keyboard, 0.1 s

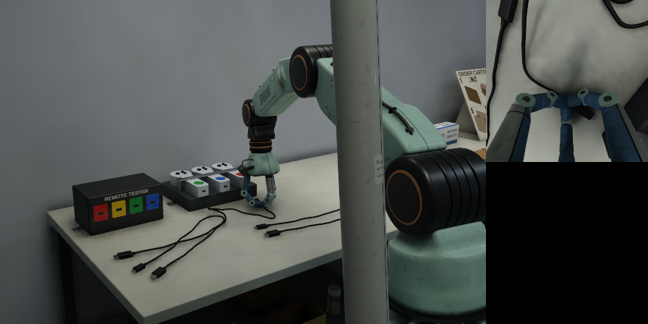R 60 522 1330, 6 99 -12, -44 14 89, 0, tips 0 -5 132, 7 3 133, -6 3 133. Base. Camera 525, 0 29 96, 100 -1 0

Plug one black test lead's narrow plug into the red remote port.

> r5 z31 index -1 0 -1
